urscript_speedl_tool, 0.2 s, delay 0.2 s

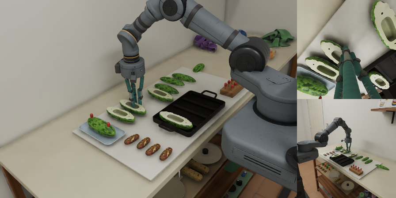R -91 626 1039, 0 100 1, 68 -1 73, 19. Base. Camera 671, -3 51 86, 100 6 0

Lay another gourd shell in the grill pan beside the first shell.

speedl(in_tool([0.000, 0.000, 0.000, 0.00, 0.00, 0.00]), a=5)
rq_move(223)
set_base([0.000, 0.000, 0.00])
